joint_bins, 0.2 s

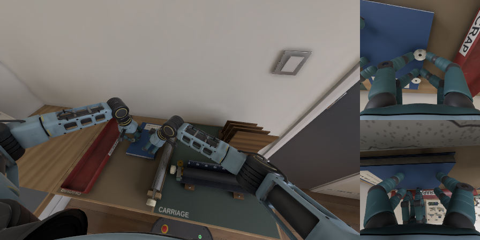R joints 52 -5 -71 71 58 -60 -109, 438 216 45, 6 59 -81, -100 10 0, 60, tips 19 -38 131, 19 38 131, -19 38 131, -19 -38 131. L joints 73 66 -91 103 76 -73 -46, 470 318 40, 9 1 -100, -8 100 1, 18, tips 19 17 131, 19 -17 131, -19 -8 128, -19 7 128. Torso joints 688. Base. Camera 130 13 588, 67 11 -74, 16 -99 0

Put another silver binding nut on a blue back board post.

128 128 128 128 128 128 128 136 128 128 128 128 128 128 128 128 128 128 128 128 133 128 122 130 135 132 45 7 128 128 128 128 127 129 128 126 129 128 130 128 127 128 128 128
